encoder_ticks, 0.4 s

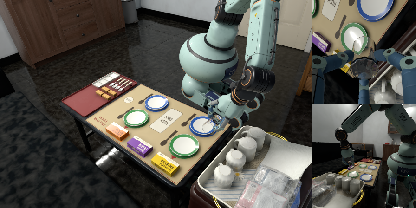R joints 54 43 84 -13 60 -47, 220 -474 622, -45 -1 -89, 89 1 -45, 40, tips 0 -27 146, 24 14 146, -25 15 146. Torso joints 23. Base. Camera 533 -1086 1240, -57 55 -62, 74 67 -8
2662,2540,3004,1905,2735,1509,40,0,-27,146,24,14,146,-25,15,146,23,0,0,2048

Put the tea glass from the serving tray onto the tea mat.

2638,2583,3141,1713,2751,1682,25,0,-14,141,9,7,140,-9,5,139,23,0,0,2048
